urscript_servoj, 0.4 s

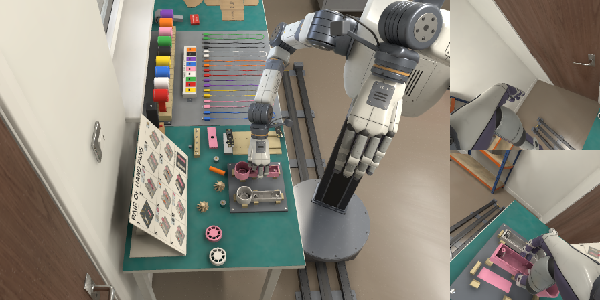R joints -45 28 9 120 43 -41 -28, 267 -303 87, 1 -1 -100, 90 43 0, 30, tips 15 24 124, 23 68 125, 6 69 125, -10 43 56, -22 42 51. L joints 126 -3 -83 50 -95 95 -128, 597 -68 758, 0 0 -100, -100 0 0, 96, tips 15 12 123, 21 -106 124, 4 -106 125, -13 -107 122, -28 -104 102. Torso joints 861. Base. Camera 1110 -102 1342, -55 -23 -80, -41 91 2
servoj([-0.7844, 0.4931, 0.1581, 2.0984, 0.7591, -0.7201, -0.4820]) # right
rq_move(176) # right
set_thumb([0.015, 0.024, 0.124]) # right
set_index([0.023, 0.068, 0.125]) # right
set_middle([0.006, 0.069, 0.125]) # right
set_ring([-0.010, 0.043, 0.056]) # right
set_little([-0.022, 0.042, 0.051]) # right
servoj([2.2074, -0.0528, -1.4458, 0.8649, -1.6589, 1.6598, -2.2279]) # left
rq_move(0) # left
set_thumb([0.015, 0.012, 0.123]) # left
set_index([0.021, -0.106, 0.124]) # left
set_middle([0.004, -0.106, 0.125]) # left
set_ring([-0.013, -0.107, 0.122]) # left
set_little([-0.028, -0.104, 0.102]) # left
set_torso([0.861])
set_base([0.000, 0.000, 0.0000])

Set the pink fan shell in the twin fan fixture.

servoj([-0.8596, 0.5281, 0.1514, 2.0356, 0.8583, -0.5964, -0.5855]) # right
rq_move(215) # right
set_thumb([0.016, 0.045, 0.119]) # right
set_index([0.022, 0.057, 0.122]) # right
set_middle([0.006, 0.059, 0.122]) # right
set_ring([-0.010, 0.044, 0.056]) # right
set_little([-0.021, 0.042, 0.051]) # right
servoj([2.2095, -0.0537, -1.4453, 0.8604, -1.6584, 1.6612, -2.2315]) # left
set_torso([0.860])
set_base([0.000, 0.000, 0.0001])
